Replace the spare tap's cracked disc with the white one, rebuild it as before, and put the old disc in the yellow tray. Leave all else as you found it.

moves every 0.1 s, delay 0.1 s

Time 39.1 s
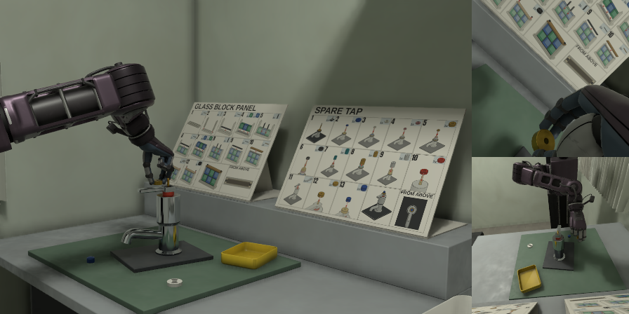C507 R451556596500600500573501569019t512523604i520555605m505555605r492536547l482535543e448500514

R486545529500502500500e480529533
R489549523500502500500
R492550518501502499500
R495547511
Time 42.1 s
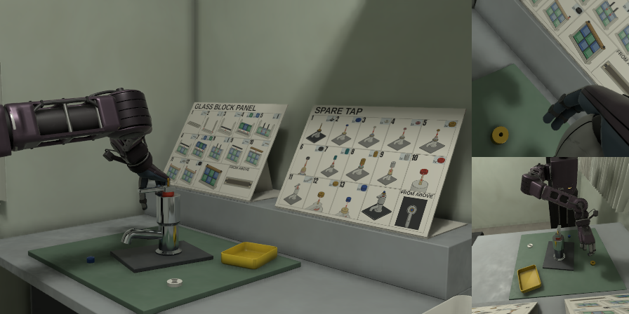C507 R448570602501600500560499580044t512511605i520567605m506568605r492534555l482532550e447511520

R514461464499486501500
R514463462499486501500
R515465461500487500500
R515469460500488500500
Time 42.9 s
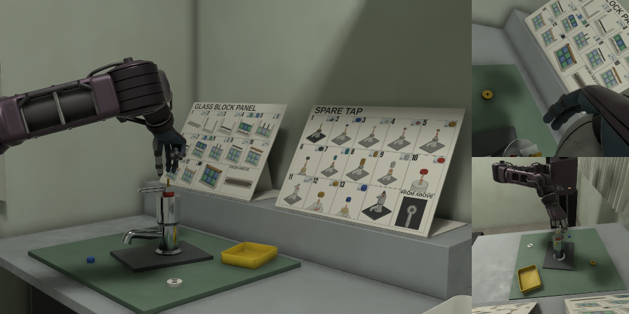C507 R460545572500600500532499595044t512511605i520567605m506568605r492534555l482532550e459498484

hold
R499500500
hold
R499501500
R499508500
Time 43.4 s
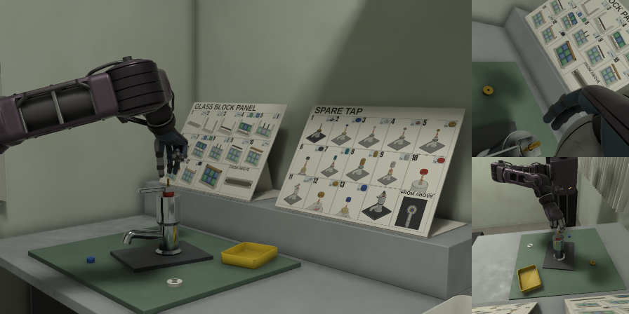C507 R461546571500600500532500595044t512511605i520567605m506568605r492534555l482532550e459498481

R499517500
R498521500500501500500
R498519501t500506500i500495500m500495500
R498512500
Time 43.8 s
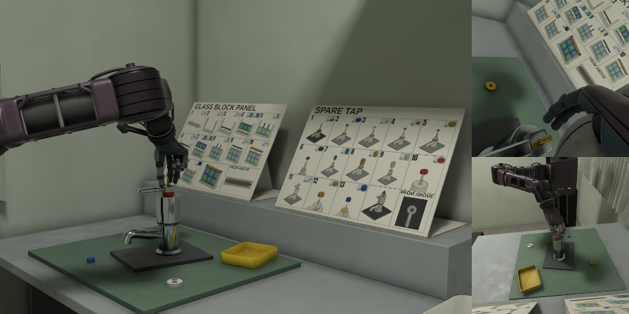C507 R461552571500600500533500595044t512511605i520567605m506568605r492534555l482532550e460501482

R499505500t500506500m500495500
Rt500505500i500496500m500495500
Rt500504500i500496500m500495500
Rt500504500i500496500m500495500
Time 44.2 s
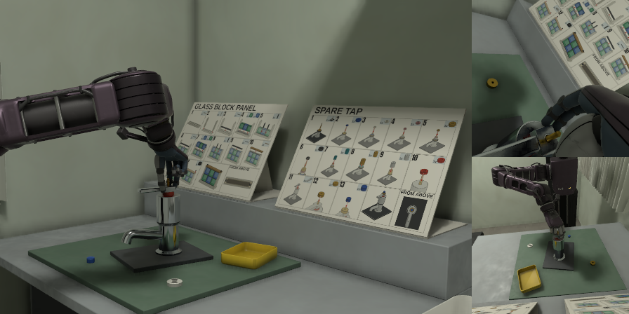C507 R461555571500600500533500595031t513518605i520561605m505561605r492534555l482532550e460502482

Rt500500499i500501501m500499500
R498499500t501513497i499495499m500494498r500500499l500501499
Rt503526491i498488497m499488495r500500497l501500498
Rt503526491i498487496m499487494
R499497501t502522492i499490497m500488495l501500498
R499495501t502523492i499489497m500487495r500500498l501500498
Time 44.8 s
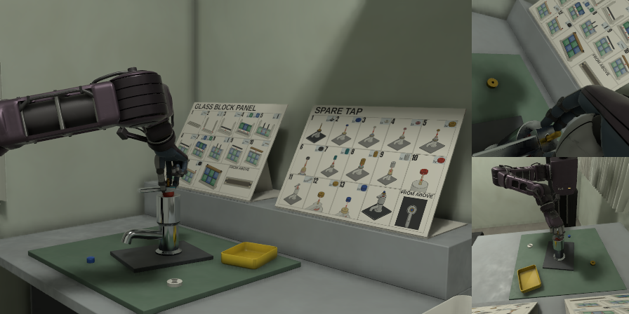C507 R461555571500600500533500595025t513522604i520559605m505559605r492534553l482533549e460502482

R498491500r500500498
R498487500t502526490i498488497m500486495r500500498l500500498
R498484500t502529488i498486496m500484494r500500498l500500498
R499482500t503532486i498485495m500482493r500500498
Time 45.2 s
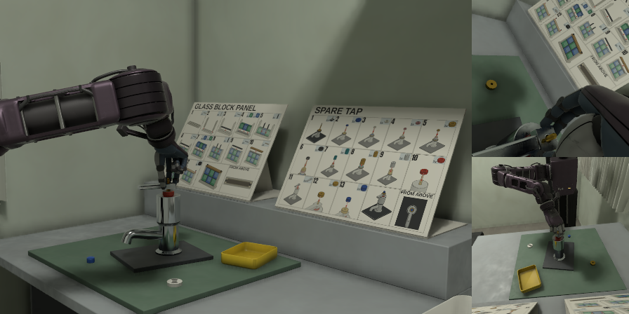C507 R461552571500600500533500595024t513522604i520558605m505559605r492534551l483533546e460501482

R498480501r500500498l500500498e497488500
R498481501
R495482505500502500500r500501499l500501499
R492488510500505500500
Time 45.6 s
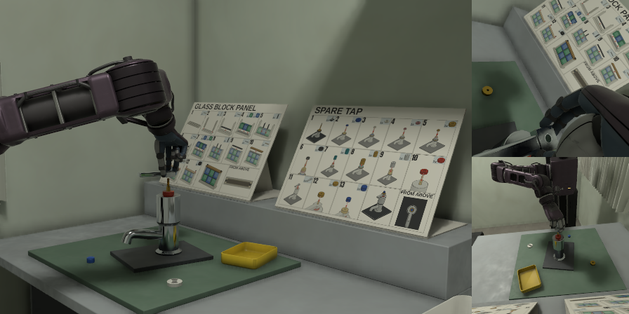C507 R461545571500600500533500595023t513522604i521557605m505559605r492534549l482533544e459497482

R485501520500509500500
R479514528500513500500m499482492r499501499l500501499
R476526532500516500500
R477533531500517500500
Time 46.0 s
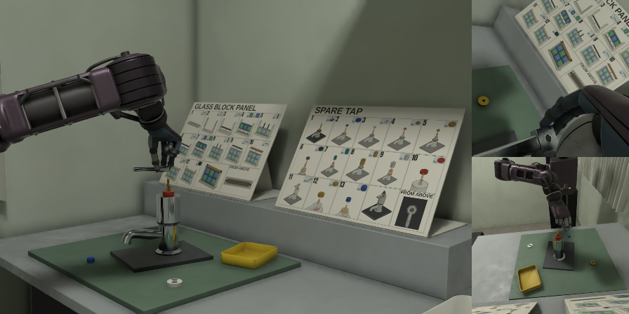C507 R455545578500600500544500590023t513523604i521557605m505559605r492535548l482534544e457495491

R480539527500518500500e488512544
R482543523500519500500e487516541
R484545520500518499500e486522539
R486547517500518499500e486528535
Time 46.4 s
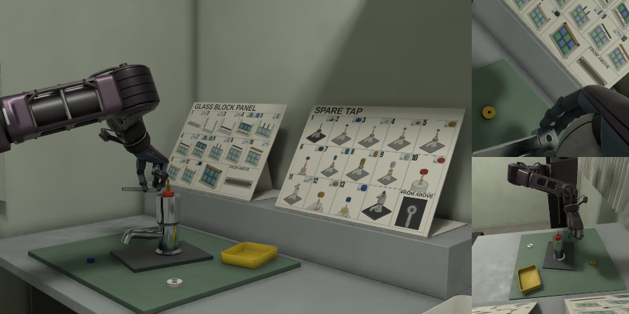C507 R447561590500600500565501576023t513523604i521557605m504559605r491535547l482535543e452500509

R490548513501518500500e486532531
R492549509501517500500e486532526
R494545505500512500500e488529519
R496538502500506499500
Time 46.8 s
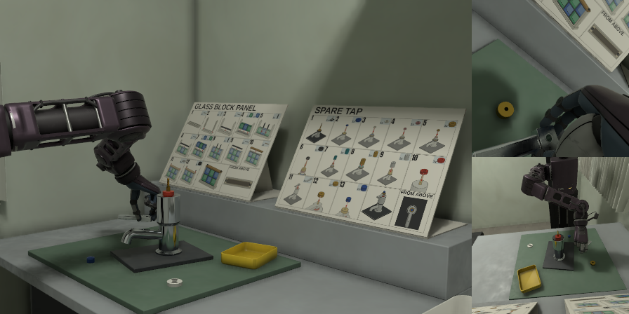C507 R443581596500600500583500556023t513523604i521557605m504559605r491535547l482535543e446513522

R498526501
R499515500t501524491i498489497m501486494r500501500
R499507500t500508498i499496499m501495498
R499503500t500499500i500501500m500501500r500499500
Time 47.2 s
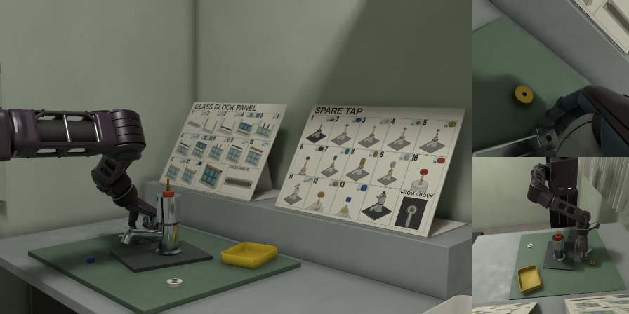C507 R442593596500600500585500552023t513523604i521557605m504559605r491535547l482535543e443521526

Rt500497500i500503500m499503500r500499500
Rt501496500i500505500m499505500
Rt500490500i500510500m500509500r500500503l500500502
Ri499508500m501506500r500499503l500499502
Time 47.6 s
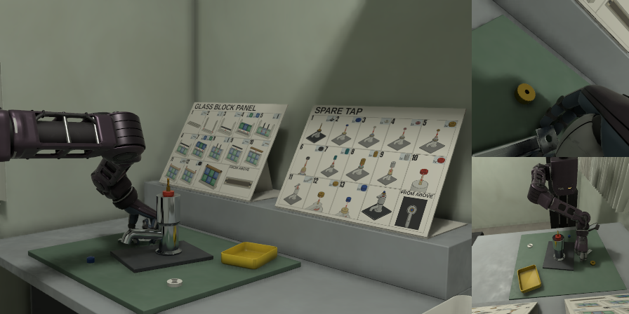C507 R442594596500600500585500552030t512519604i521560605m503562605r492535547l482535543e443522526

Rt500495500i499503500m502502499r500499506l500499505
R499498500l500500503
R499494500m501499500l500500502
R500485498500499500500t500505500m500499500r500500502l501499503
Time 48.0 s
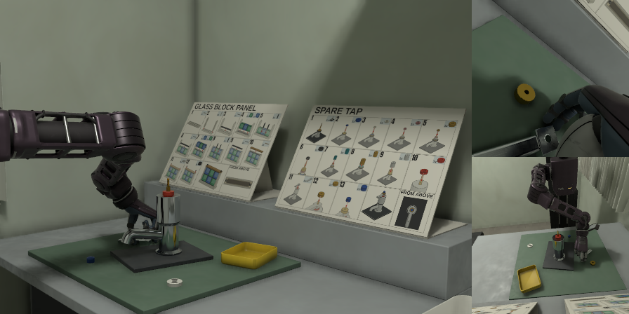C507 R442594597500600500585500552043t513512604i520567605m505567605r492534553l482534547e443522526

R501473496500498500500t501516498i499494500m500494499r500501500l501499501
R504461492500497500500t500505500i500498500m500498500r500500501l501499502e510472486
R508453487500496500500t501515497i499491499m500491498r500500499l500500499e512466481
R512450482500495500500t499493501i500501500m500501501r500500501l500500501e514464473
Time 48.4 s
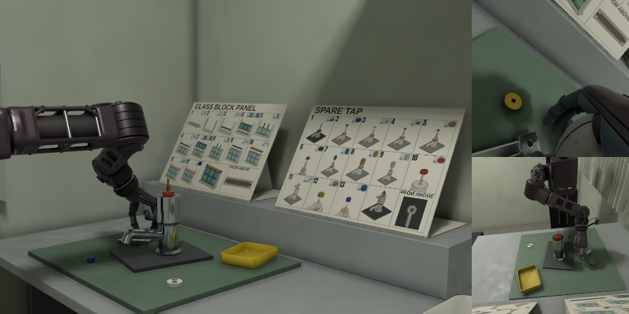C507 R444584595500600500584500554029t513522603i519563605m505563604r492534554l482533549e446515522

R515451478500495500500
R517453476499495501500i501504501
R518454474499494501500
R519456471500494500500
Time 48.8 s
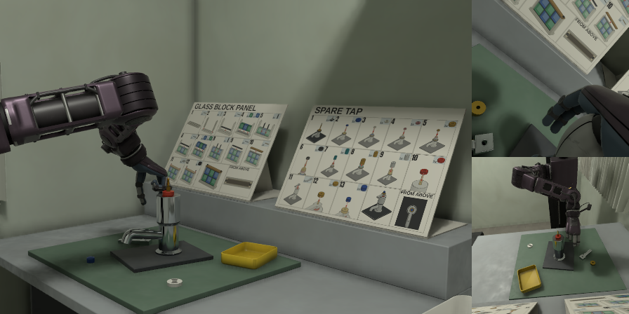C507 R450564586500600500580500560035t512516604i520563605m505564605r492534555l482533550e452501509

R519460470500495500500e508480459
R518467473500497500500e505484464
R514481479499498500500e503491474
R509492487
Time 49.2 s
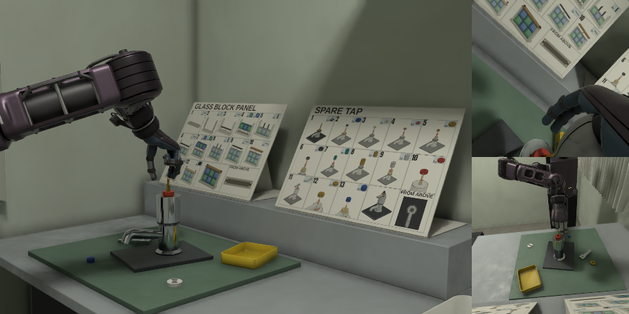C507 R458547574500600501575500566037t512515604i520564605m505564605r492534555l482533550e456493493

R504498494
hold
hold
R498511500
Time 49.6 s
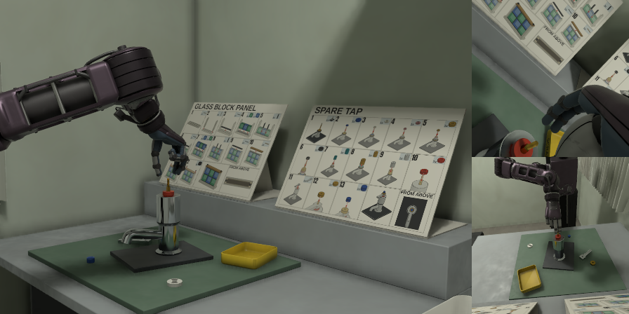C507 R461545571500600500575500566037t512515604i520564605m505564605r492534555l482533550e456493489

R498522500
R499527501
R499525501t501505500i500495500m500495500
R498516500
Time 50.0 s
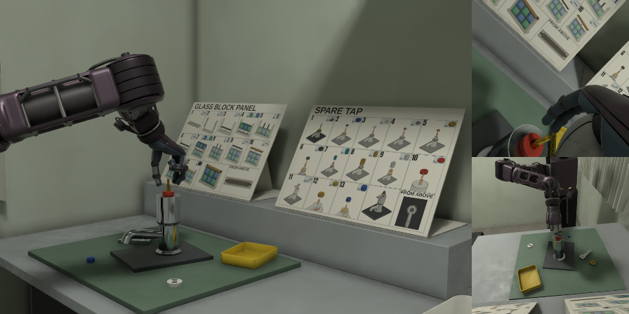C507 R461553571500600500575500566037t512515604i520564605m505564605r492534555l482533550e457496489

R498506500t500505500i500494500m500495500
Rt500504500i500494500m500495500
Rt500504500i500494500m500495500
Rt500504500i500499500m500495500
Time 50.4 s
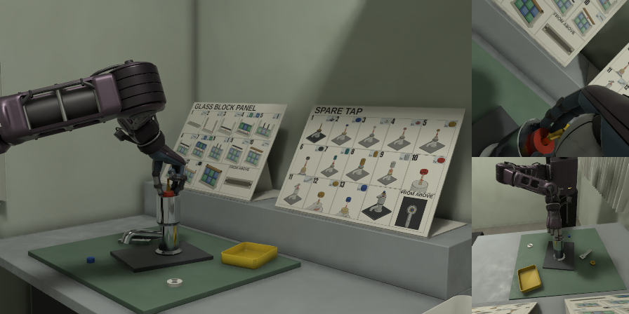C507 R461557571500600500575500566025t513520604i520558606m505558605r492534555l482533550e458499490

Rt500502499i499497499m500499499
Rt501507498i499495498m500497498r500500499l500500499
R498499500t501511497i499492498m500495498r500500497l500500498
R498496500i499493498l501500498
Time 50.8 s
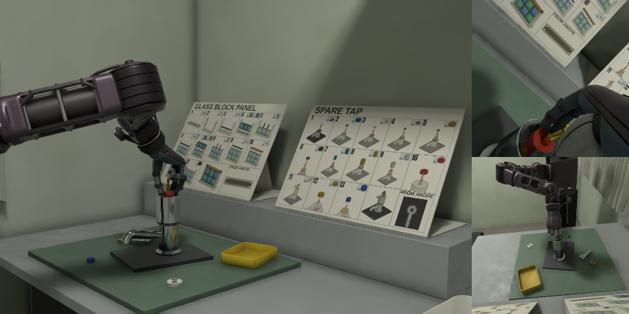C507 R461557571500600500575500566023t513521604i520556605m505556605r492534555l482533550e458499490

R498492500l501501498
R498487500m500495498r500500498l501501498
R499483500t501511497i499493498r500500498
R499480500r500500498l500500498
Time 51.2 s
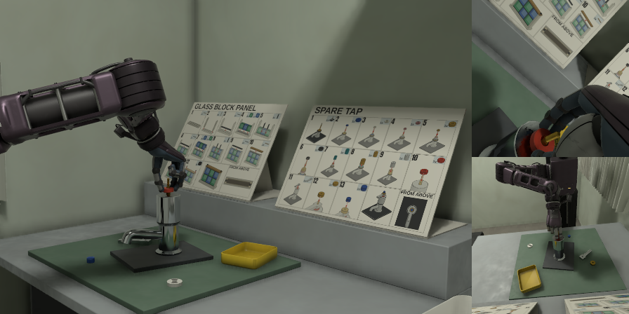C507 R461554571500600500575500566022t513522604i520556605m505556605r492534552l483533547e458498490

R498478500e496486498
R498479498r500500498l500500498
R499484491
R499492482
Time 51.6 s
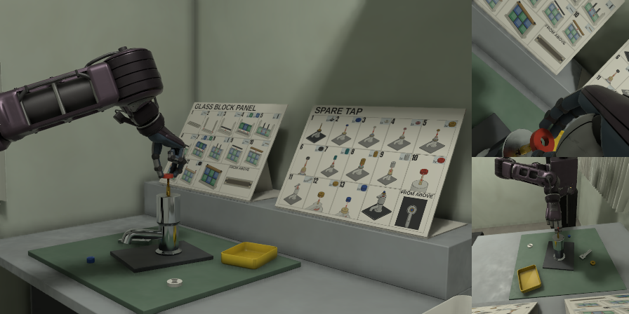C507 R461546571500600500575500566021t513522604i520556605m505555605r492534550l482534545e456493489

R499504470r500501498l500501499
R499515461
R498525457
R498531458500500500500
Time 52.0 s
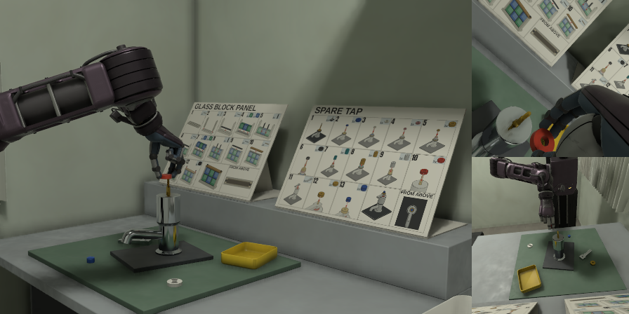C507 R461547559500600500575500566021t513522604i520556605m505555605r492535548l482534544e458494477

R498537462
R499540466e501523468
R499543470r499501499l500501499e499522476
R499545474e499523480
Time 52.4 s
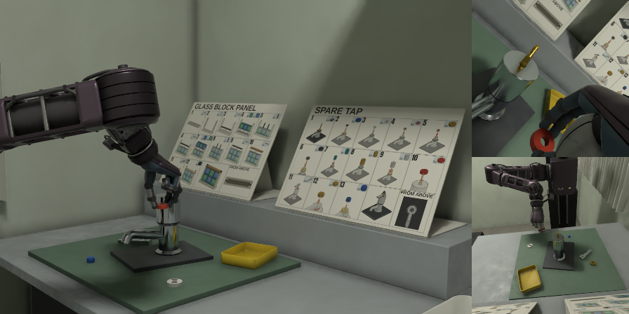C507 R461562543500600500575500566021t513522604i520556605m505555605r492535548l482535543e459503462

R498548480e500526487
R499549484e500525494
R499544491
R499537495
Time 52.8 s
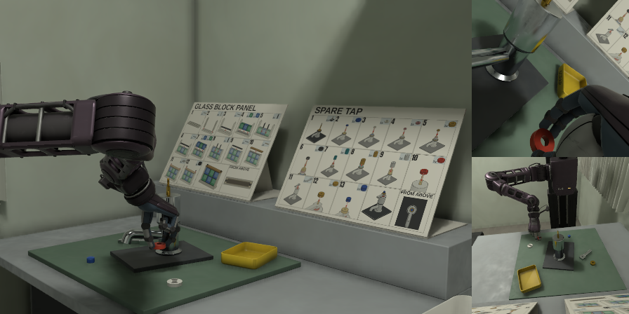C507 R461582534500600500575500566021t513522604i520556605m505555605r491536547l482536542e459513456

R499526499
R499516500t501508498i499495499m500496499
R499507500t500503500i500498500m500499500
R499502500t500499500i500501500m500501500
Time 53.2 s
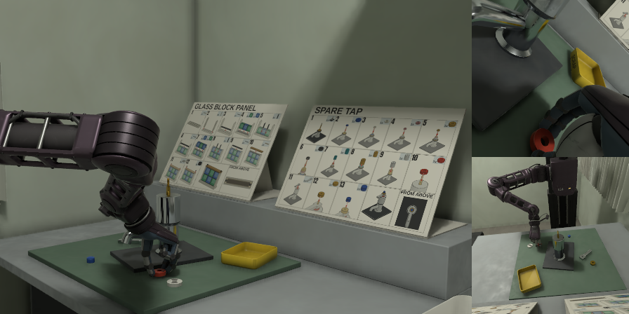C507 R461594532500600500575500566022t513522604i520556605m505555605r491536547l482536542e460520458

Rt500497500i500503500m500503500
R499500501t500495500i500505500m500505500
Rt500496500
Rt500498500i500504500m500504500r500499502l500499501
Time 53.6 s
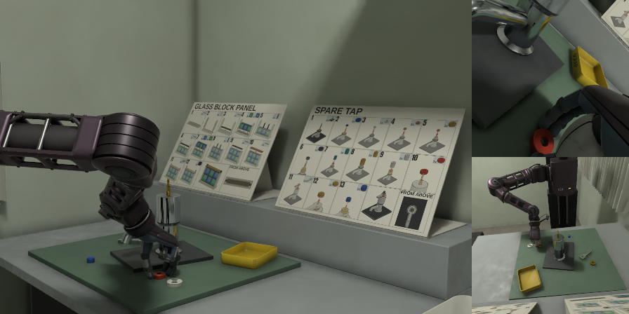C507 R461594532500600500575500566028t512519604i521559605m505559605r491536547l482536542e460520458

Rt500499500r500499505l501498503
Rl501498505
Ri499501500l500499503
R500500501r500500502
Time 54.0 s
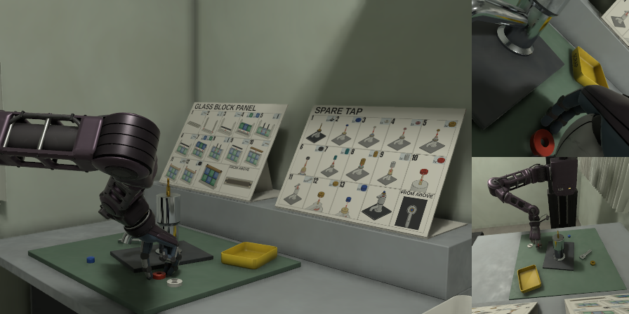C507 R461594532500600500575500566034t512516604i521563605m505562605r491534551l482534545e460520458

Rl500500501
Rr500500502
Rl501500501
Rr500500502l500500501
R499497500l500500501
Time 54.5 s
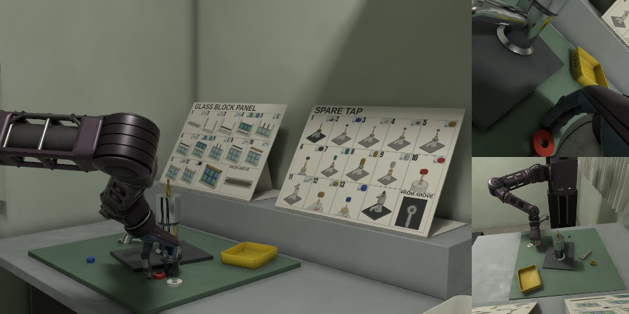C507 R461595533500600500575500566034t512516604i520563605m505562605r491534554l482533548e460520458

R499494500l500500501
R499485502500501499500t500488500i500512500m500512500
R499474504500502499500t500484500i500515500m500516500r500499501l501500501
R499463509500503500500e500480503
